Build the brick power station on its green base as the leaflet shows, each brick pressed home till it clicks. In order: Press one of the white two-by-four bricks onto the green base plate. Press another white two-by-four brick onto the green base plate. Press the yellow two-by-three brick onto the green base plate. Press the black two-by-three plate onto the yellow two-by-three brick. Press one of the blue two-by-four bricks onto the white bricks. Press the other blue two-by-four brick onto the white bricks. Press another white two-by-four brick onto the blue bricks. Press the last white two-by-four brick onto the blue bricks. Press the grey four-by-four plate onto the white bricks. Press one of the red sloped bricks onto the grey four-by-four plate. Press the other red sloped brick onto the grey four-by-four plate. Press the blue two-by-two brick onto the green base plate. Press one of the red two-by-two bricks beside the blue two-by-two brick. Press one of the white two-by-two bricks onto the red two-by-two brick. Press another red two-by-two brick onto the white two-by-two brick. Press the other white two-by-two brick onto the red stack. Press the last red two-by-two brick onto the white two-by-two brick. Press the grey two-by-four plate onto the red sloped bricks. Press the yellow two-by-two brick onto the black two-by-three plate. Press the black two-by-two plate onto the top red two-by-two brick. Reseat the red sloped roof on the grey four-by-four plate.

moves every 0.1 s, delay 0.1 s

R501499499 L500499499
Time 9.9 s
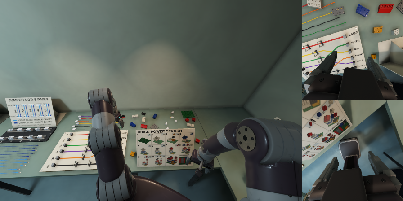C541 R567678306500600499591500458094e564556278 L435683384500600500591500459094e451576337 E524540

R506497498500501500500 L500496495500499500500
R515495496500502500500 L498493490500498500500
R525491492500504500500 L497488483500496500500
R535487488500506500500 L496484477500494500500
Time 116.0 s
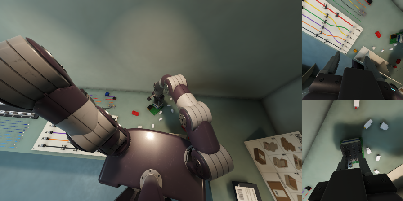C560 R517715365500600500569500428036e531602324 L414638315500600500595500530074e454536279 E512560

R495501494
R498502496
R500506498
R501511499
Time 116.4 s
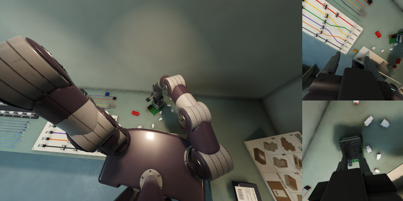C560 R515716363500600500569500428036e530603324 L414638315500600500595500530074e454536279 E512560

R501513499
R501517499
R501518499
R501501502500500500500
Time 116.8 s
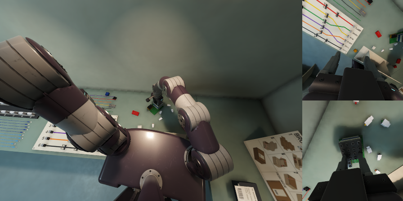C560 R515718365501600501569500428036e529605326 L414638315500600500595500530074e454536281 E512560

hold
hold
hold
hold
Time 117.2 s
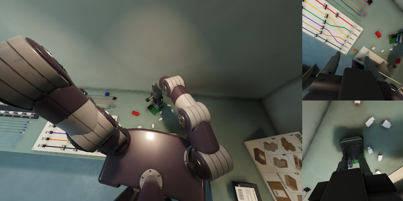C560 R515717364502600501569500428035e529604324 L414638315500600500595500530074e454536279 E512560

R501497498
R501493498
R501493499
R501496499
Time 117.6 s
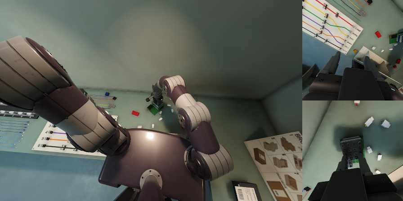C560 R515716364501600501569500428036e529602324 L414638315500600500595500530074e454536279 E512560

R500498499
hold
hold
hold
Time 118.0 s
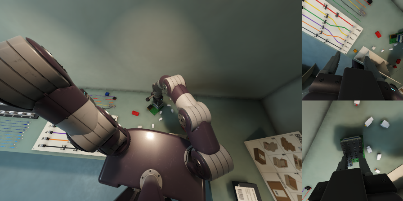C560 R515715364501600501569500428036e529602324 L414638315500600500595500530074e454536279 E512560

R515499511499500501500
R528500521
R521501515499500501500
R508503505
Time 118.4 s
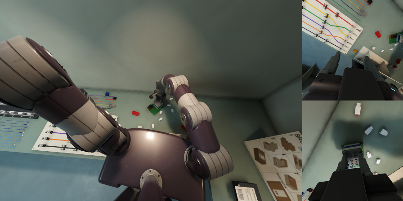C560 R522716370500600499569500428036e535606326 L414638315500600500595500530074e454536279 E512560

R501508500
R499512499501500500500
R500515498
R500517497
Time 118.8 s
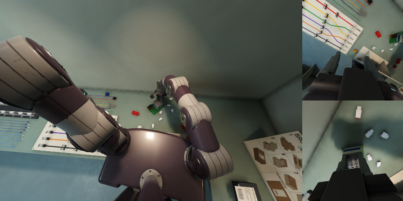C560 R523718372500600500569500428035e535608328 L414638315500600500595500530074e454536281 E512560

R500517497
R500515497
R500501502
hold
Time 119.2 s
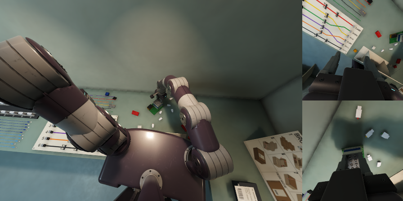C560 R523717371500600499569500428035e535608328 L414638315500600500595500530074e453536280 E512560

hold
hold
hold
R501496498
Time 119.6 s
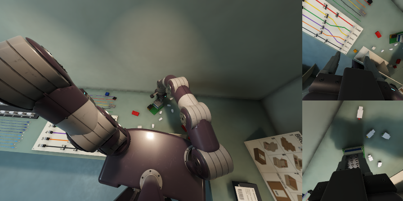C560 R522717372500600500569500428035e535608327 L414638315500600500595500530074e454536279 E512560

R501492497
R501492499
hold
hold
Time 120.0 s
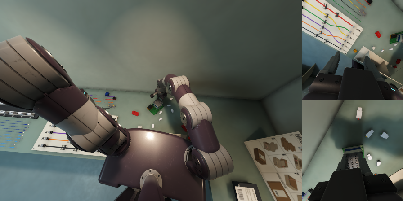C560 R523715371500600500569500428036e535606327 L414638315500600500595500530074e454536279 E512560

hold
hold
R486500485
R475500473
R482500480
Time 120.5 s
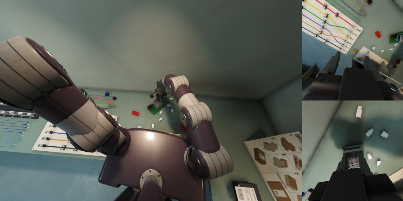C560 R520716369500600499569500428036e533605326 L414638315500600500595500530074e454536279 E512560

R494502492
R500508498500500500500
R502512500
R501511500
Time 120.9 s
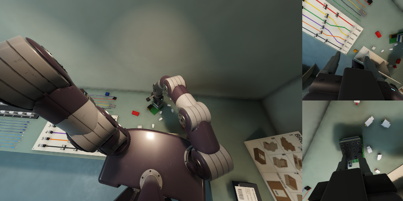C560 R516717364500600500569500428036e530604325 L414638315500600500595500530074e454536279 E512560

R502512499
R502513499
R502511499
R502502499
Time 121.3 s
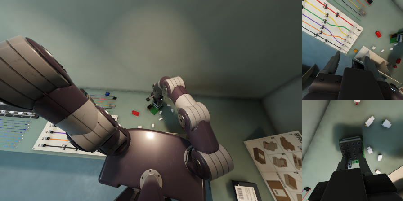C560 R515718365500600500569500428036e530606326 L414638315500600500595500530074e454536281 E512560

R502493500
R506486503
R509484506
R506490503
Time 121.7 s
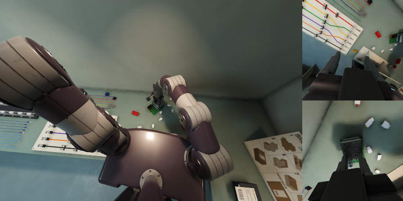C560 R516715364500600500569500428036e531602324 L414638315500600500595500530074e454536279 E512560

hold
hold
hold
R501500499
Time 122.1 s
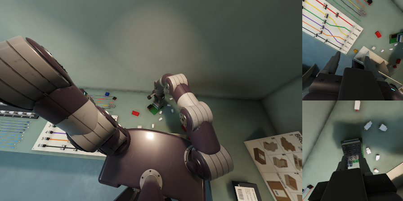C560 R518713366500600500569500428036e532601325 L414638315500600500595500530074e454536279 E512560

hold
hold
hold
R508499492499501501540
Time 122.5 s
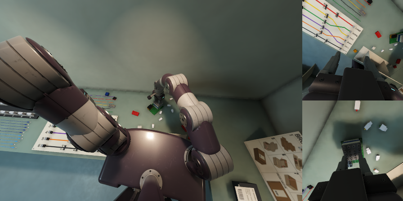C560 R518713366500600500569500428036e532601325 L414638315500600500595500530074e454536279 E512560

R516499484498502502540
R525499476497503504534
R532499469496504505500
R536500466496504505500
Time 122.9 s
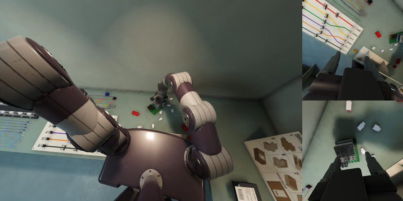C560 R526713358496600497567500425078e539595324 L414638315500600500595500530074e454536279 E512560

R537500465495504505500
R537500465495504505500
R537501465495504505500
R537502464495505505500
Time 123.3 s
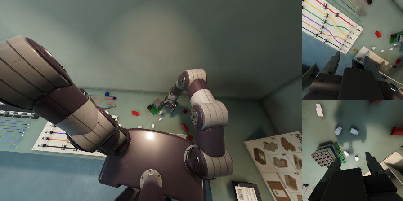C560 R542713343487599491562501421078e553591323 L414638315500600500595500530074e454536279 E512560

R537502464495505506500
R537503464495504506500
R537505465496504505500
R536507465496504505500
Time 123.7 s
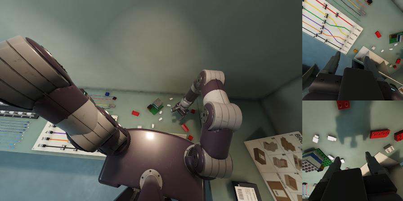C560 R558714328478596486556501417078e571592319 L414638315500600500595500530074e453536279 E512560

R535510466496504505500
R531513470496504504500
R524515476497503503500
R515514486498502502500 L500500499
